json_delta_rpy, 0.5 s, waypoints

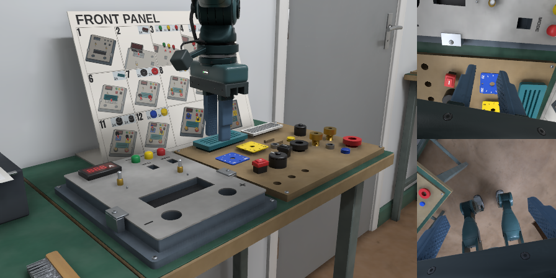R 412 -63 270, 0 0 -100, 0 -100 0, 110. L 326 468 72, 1 0 -100, 91 42 1, 30. Base. Camera -338 581 269, 94 -14 -30, -15 -99 -1

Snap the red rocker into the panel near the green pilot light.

{"right": {"position": {"x": 0.0, "y": 0.1, "z": -0.4}}, "left": {"position": {"x": -28.9, "y": -71.1, "z": -24.2}, "rotation": {"roll": -0.3, "pitch": 0.4, "yaw": -1.1}}, "base": {"forward": -0.1, "left": -0.1, "turn_left": 0.0}}
